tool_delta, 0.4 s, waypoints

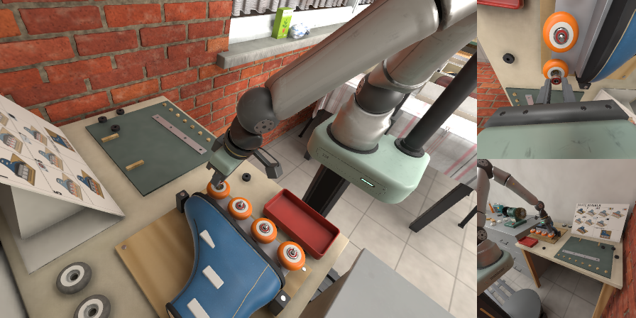R 13 422 372, -23 96 15, -55 0 -84, 21. Base. Camera 526, 10 69 72, 99 -14 0

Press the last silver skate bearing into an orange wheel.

R501501506492501474480 B500500500
